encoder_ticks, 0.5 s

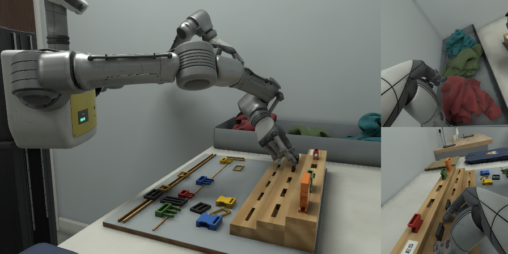R joints 96 17 -97 53 -117 105 2, 759 -103 68, 66 -29 -69, -42 -91 -1, 28, tips 14 20 134, 16 80 136, 7 47 77, -11 44 69. L joints 61 73 -22 124 75 -100 56, 591 326 294, 0 0 -100, -100 0 0, 104, tips 9 10 133, 25 -112 135, 6 -113 135, -11 -113 131. Torso joints 591. Base. Camera 490 -987 329, -3 98 -19, 100 3 0
3139,2240,946,2646,712,3248,2074,28,14,20,134,16,80,136,7,47,77,-11,44,69,2742,2878,1793,3455,2903,905,2684,104,9,10,133,25,-112,135,6,-113,135,-11,-113,131,591,0,0,2048

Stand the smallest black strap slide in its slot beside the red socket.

3195,2253,893,2687,791,3246,2094,30,14,20,134,16,81,135,6,47,80,-11,44,71,2741,2878,1793,3457,2903,905,2685,104,9,10,133,25,-112,135,6,-113,135,-11,-113,131,591,0,0,2048
